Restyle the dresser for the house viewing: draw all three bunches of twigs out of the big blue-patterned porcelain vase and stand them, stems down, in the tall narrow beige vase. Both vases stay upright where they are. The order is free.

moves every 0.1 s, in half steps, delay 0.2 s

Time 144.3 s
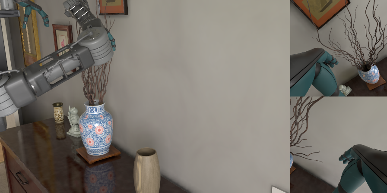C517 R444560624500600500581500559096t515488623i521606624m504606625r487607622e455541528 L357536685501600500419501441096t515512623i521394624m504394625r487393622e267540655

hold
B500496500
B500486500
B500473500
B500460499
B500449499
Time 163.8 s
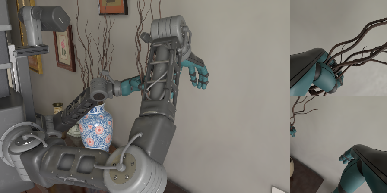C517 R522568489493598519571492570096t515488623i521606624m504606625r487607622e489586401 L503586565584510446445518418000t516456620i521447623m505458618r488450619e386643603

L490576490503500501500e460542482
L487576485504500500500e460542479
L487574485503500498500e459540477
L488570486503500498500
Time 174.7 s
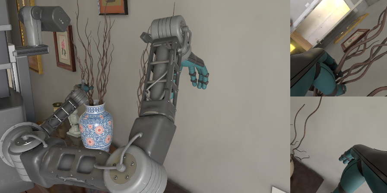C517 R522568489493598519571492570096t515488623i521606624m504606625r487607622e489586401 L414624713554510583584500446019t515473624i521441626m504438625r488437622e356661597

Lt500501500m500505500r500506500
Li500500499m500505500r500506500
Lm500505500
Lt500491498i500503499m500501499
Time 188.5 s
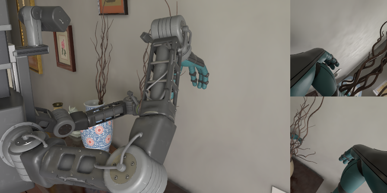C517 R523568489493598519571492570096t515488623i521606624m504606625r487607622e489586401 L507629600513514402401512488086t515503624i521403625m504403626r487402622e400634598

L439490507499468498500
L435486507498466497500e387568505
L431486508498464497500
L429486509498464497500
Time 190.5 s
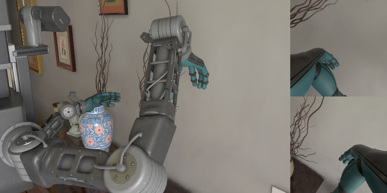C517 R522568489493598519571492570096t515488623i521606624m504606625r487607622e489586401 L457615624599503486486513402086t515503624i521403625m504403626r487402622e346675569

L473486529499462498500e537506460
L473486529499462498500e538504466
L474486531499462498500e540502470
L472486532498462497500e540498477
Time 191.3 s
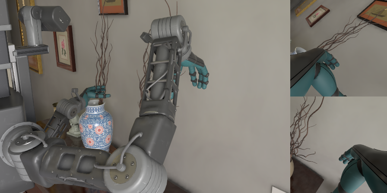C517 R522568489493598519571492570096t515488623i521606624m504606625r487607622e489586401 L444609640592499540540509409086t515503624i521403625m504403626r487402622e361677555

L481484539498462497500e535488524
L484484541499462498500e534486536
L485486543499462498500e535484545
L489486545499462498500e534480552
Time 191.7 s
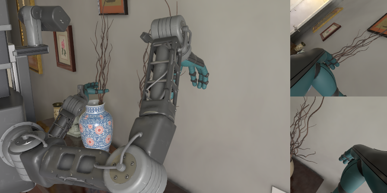C517 R522568489493598519571492570096t515488623i521606624m504606625r487607622e489586401 L438606648578499563563507423086t515503624i521403625m504403626r487402622e368675557

L494486550498462497500e537474560
L498484552498462497500e537468564
L500484553499462498500e535462572
L502484556499462498500e531452579
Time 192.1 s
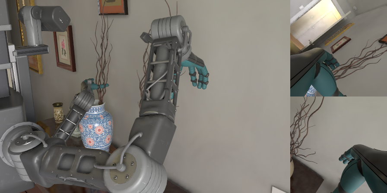C517 R522568489493598519571492570096t515488623i521606624m504606625r487607622e489586401 L435604658558498582582505443086t515503624i521403625m504403626r487402622e375671568

L504486560499462498500e529444583
L505486562498462497500e531434582
L507486561498462497500e537432569
L507486561498464497500e545428555
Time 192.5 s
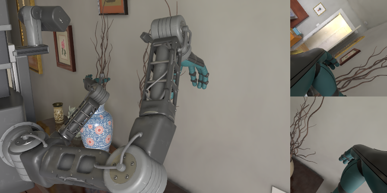C517 R522568489493598519571492570096t515488623i521606624m504606625r487607622e489586401 L435600670533498594594503467086t515503624i521403625m504403626r487402622e381662584

L508488553497468499500e541432543
L504490546497472499500e536436535
L502492536499480498500
L503494526499486498500
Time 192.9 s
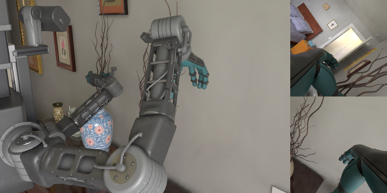C517 R522568489493598519571492570096t515488623i521606624m504606625r487607622e489586401 L435598682507499600600500493086t515503624i521403625m504403626r487402622e390647597

L504498514497492499500
hold
L500500500500500500500
hold
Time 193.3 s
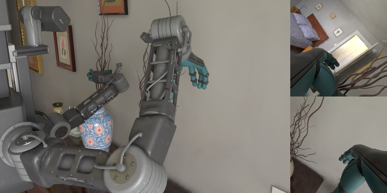C517 R522568489493598519571492570096t515488623i521606624m504606625r487607622e489586401 L436596688495500600600499505086t515503624i521403625m504403626r487402622e395638600

Lt500501500
L501500509
L500502523502502499500
L500500537
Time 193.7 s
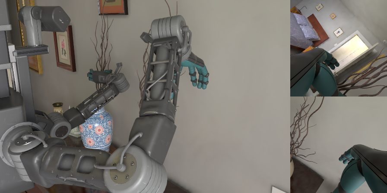C517 R522568489493598519571492570096t515488623i521606624m504606625r487607622e489586401 L436596688495500600600499505086t515504624i521403625m504403626r487402622e395638600

L500502544503502498500
L501500546
L500500544
L501498541500502500500
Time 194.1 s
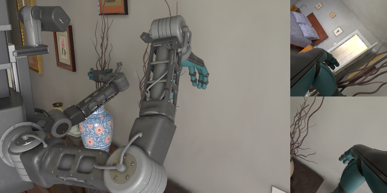C517 R522568489493598519571492570096t515488623i521606624m504606625r487607622e489586401 L436596695496498600600499504087t515504624i521403625m504403626r487402622e396635602

L500500539
L498500536
L497500532
L498500520
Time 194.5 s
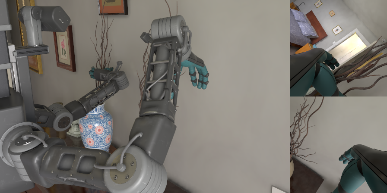C517 R522568489493598519571492570096t515488623i521606624m504606625r487607622e489586401 L436596703497498600600498503087t515504624i521403625m504403626r487402622e397629605

hold
hold
Lt500499500i500501500m500501500r500501500
Lt500495500i500505500m500504500r500505500
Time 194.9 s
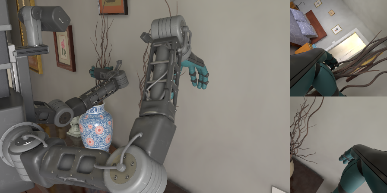C517 R522568489493598519571492570096t515488623i521606624m504606625r487607622e489586401 L435596708497498600600498503087t515504624i521403625m504403626r487402622e397625606

hold
Lt500495500i500504500m500504500r500505500
Lt500495500i500505500m500505500r500505500
Lt500495500r500505500
Lt500495500i500505500m500505500r500505500
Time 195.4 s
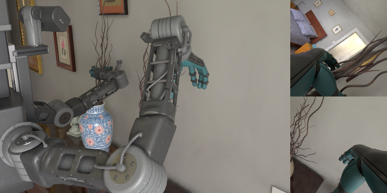C517 R522568489493598519571492570096t515488623i521606624m504606625r487607622e489586401 L435596708497498600600498503077t515499624i521408625m504407626r487407622e397626606

Lt500496500i500505500m500505500r500505500
Lt500496500i500505500m500505500r500505500
Lt500496500i500505500m500505500r500505500
Lt500496500i500505500m499505500r500505500
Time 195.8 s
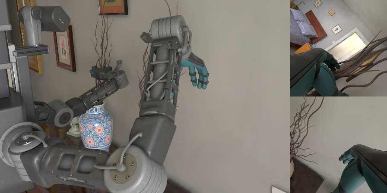C517 R522568489493598519571492570096t515488623i521606624m504606625r487607622e489586401 L436596708497498600600498503065t515493624i521414625m504413626r488414622e397626606

Lt500501500i500505500m499505500r500501500
Lt500501500i500505500m500505500r500499500
Li500500499m500505500
Li500499500m500506500
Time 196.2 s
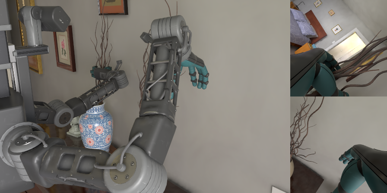C517 R522568489493598519571492570096t515488623i521606624m504606625r487607622e489586401 L436596708497498600600498503056t515491624i521420625m504419626r488418622e397626606

Lm500506500
Lm500506500
Lm500506500
Lt500491500i500504500m500502499r500501500
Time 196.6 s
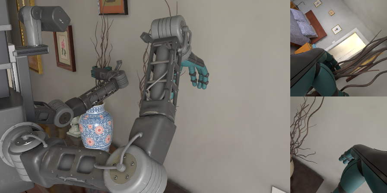C517 R522568489493598519571492570096t515488623i521606624m504606625r487607622e489586401 L436596708497498600600498503055t515492624i521420625m504426626r487417622e397626606

Lt501477498i500511499m500504498r500503500
Lt502466494i499517497m500508497r500504500
Lt503470494i499518497m501511497r500505499
Lt502476492i499519495m501513497r500505499
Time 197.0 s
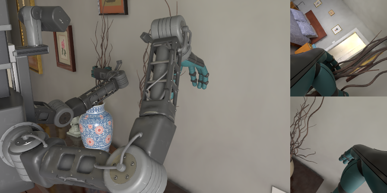C517 R522568489493598519571492570096t515488623i521606624m504606625r487607622e489586401 L436596708497498600600498503048t515487624i521422625m504427625r488417622e397626606

Lt501488496i500518495m500515496r500505500
Lt500490497i500518495r500504500
Lr500504500
Lt500489496m501511496r500504500
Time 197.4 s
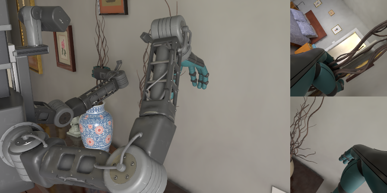C517 R522568489493598519571492570096t515488623i521606624m504606625r487607622e489586401 L435596708497497600600499503012t516462620i520434624m504437624r488424621e397626606

Lr500504500
Lt502486495i499512497m501509499r500504500
Lt502487495m500504500r500504500
Lt502486495i500507499m500504500
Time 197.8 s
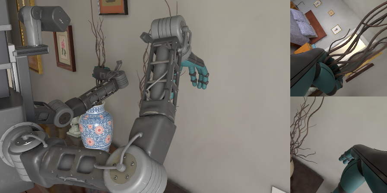C517 R522568489493598519571492570096t515488623i521606624m504606625r487607622e489586401 L436596708497497600600499503000t516457618i521446621m504448621r488429621e397626606

Lt503485494i500509498m500504499r500503499
Lt503483493i500510497m500505499r500503499
Lt503482492i499511496m500505499
Lt503481491r500502500
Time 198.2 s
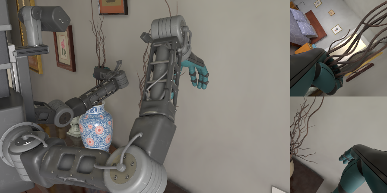C517 R522568489493598519571492570096t515488623i521606624m504606625r487607622e489586401 L436596708497498600600498503000t516458620i521446622m504451622r488433621e397626606

hold
L501490502
L500476500r500502500
L500456500
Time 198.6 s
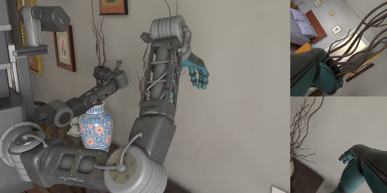C517 R522568489493598519571492570096t515488623i521606624m504606625r487607622e489586401 L435596708497497600600499503000t516458620i520447622m504452623r488436620e397626606

L497440499501500497500
L497428499
L498426497
L498420497502504499500t503480491i500509497r500502500
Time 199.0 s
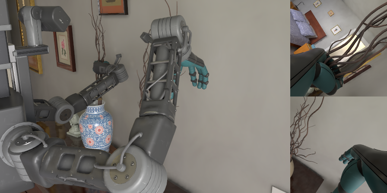C517 R522568489493598519571492570096t515488623i521606624m504606625r487607622e489586401 L435586708497497600600498503000t515458620i520447622m504453622r488437620e398622607

L499410494503506498500
L495402491503508498500
L497396488503512498500
L496394486502514499500
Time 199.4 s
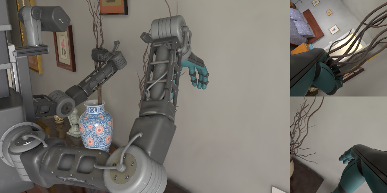C517 R522568489493598519571492570096t515488623i521606624m504606625r487607622e489586401 L435568707500495600600497500000t515458620i520447623m504453622r488439620e400615608

L496394486502516499500
L496394486502516499500
L499394487503516501500
L500392488503516501500
